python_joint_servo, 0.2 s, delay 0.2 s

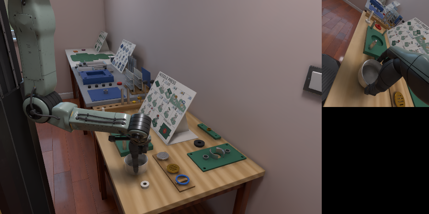R joints 12 -12 102 36 -97 -100, 343 63 804, 0 0 -100, 0 100 0, 63, tips 20 -1 149, 20 110 151, 8 53 85, -13 49 76. Torso joints 765. Base. Camera 391 -726 1397, 6 91 -40, 100 -5 3
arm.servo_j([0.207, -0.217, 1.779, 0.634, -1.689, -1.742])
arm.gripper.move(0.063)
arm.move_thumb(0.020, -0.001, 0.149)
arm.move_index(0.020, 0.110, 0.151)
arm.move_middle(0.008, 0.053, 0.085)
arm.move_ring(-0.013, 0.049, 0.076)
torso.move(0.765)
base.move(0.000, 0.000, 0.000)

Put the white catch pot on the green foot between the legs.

arm.servo_j([0.118, -0.213, 1.941, 0.654, -1.762, -1.563])
arm.gripper.move(0.049)
arm.move_thumb(0.019, 0.013, 0.150)
arm.move_index(0.020, 0.095, 0.152)
arm.move_middle(0.009, 0.053, 0.079)
arm.move_ring(-0.013, 0.050, 0.071)
